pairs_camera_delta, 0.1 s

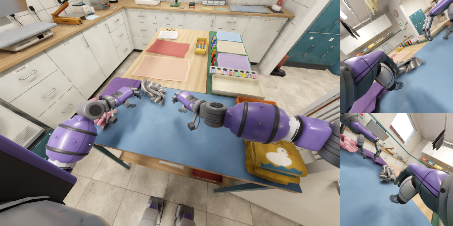R 39 -38 568, -26 21 94, -48 -87 7, 34, tips 15 22 124, 21 71 125, 4 72 125, -13 72 122. L -175 -63 594, 27 18 95, -46 89 -4, 34, tips 15 -22 125, 21 -71 125, 4 -71 125, -13 -72 122. Base. Camera 501, 0 -60 -80

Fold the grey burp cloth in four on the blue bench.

R: position x=+0 y=+0 z=+0 rotation rx=+0.0 ry=+0.0 rz=+0.1 grip=+1 thumb thumb_x=+0 thumb_y=+0 thumb_z=+0 index index_x=+0 index_y=+0 index_z=+0 middle middle_x=+0 middle_y=+0 middle_z=+0 ring ring_x=+0 ring_y=+0 ring_z=+0 | L: position x=+2 y=+0 z=+1 rotation rx=+0.5 ry=+0.3 rz=+0.1 grip=-2 thumb thumb_x=+0 thumb_y=-3 thumb_z=+0 index index_x=+0 index_y=+2 index_z=+0 middle middle_x=+0 middle_y=+2 middle_z=+0 ring ring_x=+0 ring_y=+3 ring_z=+0 | base forward=+0 left=+0 turn_left=+0.0
